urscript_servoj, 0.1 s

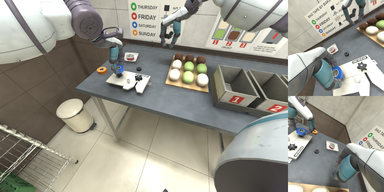R joints -14 94 65 107 97 -67 0, 670 -506 1002, -1 1 -100, 94 35 0, 7, tips 21 39 153, 24 78 155, 9 54 93. L joints 138 18 -93 104 73 -62 50, 695 -204 951, 0 0 -100, -73 68 0, 48, tips 21 -24 153, 30 -92 154, 5 -93 154. Torso joints 281. Base. Camera 243 -46 1230, 56 -39 -73, -57 -82 0
servoj([-0.2458, 1.6366, 1.1360, 1.8650, 1.6908, -1.1646, 0.0083]) # right
rq_move(240) # right
set_thumb([0.021, 0.039, 0.153]) # right
set_index([0.024, 0.078, 0.155]) # right
set_middle([0.009, 0.054, 0.093]) # right
servoj([2.4003, 0.3214, -1.6156, 1.8221, 1.2755, -1.0851, 0.8746]) # left
rq_move(153) # left
set_thumb([0.021, -0.024, 0.153]) # left
set_index([0.030, -0.092, 0.154]) # left
set_middle([0.005, -0.093, 0.154]) # left
set_torso([0.281])
set_base([0.000, 0.000, 0.0000])

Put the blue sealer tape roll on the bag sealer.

rq_move(239) # right
set_thumb([0.021, 0.039, 0.154]) # right
set_index([0.024, 0.077, 0.154]) # right
set_middle([0.009, 0.054, 0.094]) # right
servoj([2.3967, 0.3205, -1.6179, 1.8261, 1.2649, -1.0844, 0.8817]) # left
rq_move(185) # left
set_thumb([0.022, -0.034, 0.151]) # left
set_index([0.029, -0.085, 0.153]) # left
set_middle([0.006, -0.089, 0.153]) # left
set_base([0.000, 0.000, 0.0001])
